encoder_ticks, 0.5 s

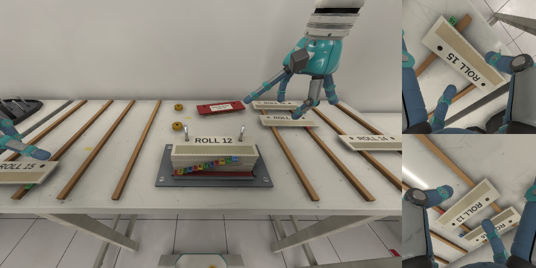R joints 89 54 -98 108 -88 65 -109, 427 -199 73, 0 0 -100, 100 -1 0, 57, tips 0 -35 123, 96 0 109, 0 35 123, -95 0 110. L joints 49 88 -71 135 -105 70 -117, 295 353 47, 0 0 -100, -100 -2 0, 56, tips 0 35 123, 95 0 110, 0 -35 123, -93 0 111. Torso joints 484. Base. Head 0 43. Camera 159 0 233, 73 0 -68, 0 -100 0
3061,2661,929,3276,1045,2793,804,57,0,-35,123,96,0,109,0,35,123,-95,0,110,2610,3046,1242,3586,848,2843,714,56,0,35,123,95,0,110,0,-35,123,-93,0,111,484,0,0,2048,2048,2536

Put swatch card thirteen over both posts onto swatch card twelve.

3018,2680,919,3213,1036,2769,724,57,0,-35,123,96,0,109,0,35,123,-97,0,108,2610,3046,1242,3586,848,2843,714,56,0,35,123,97,0,109,0,-35,123,-96,0,108,484,0,0,2048,2048,2536
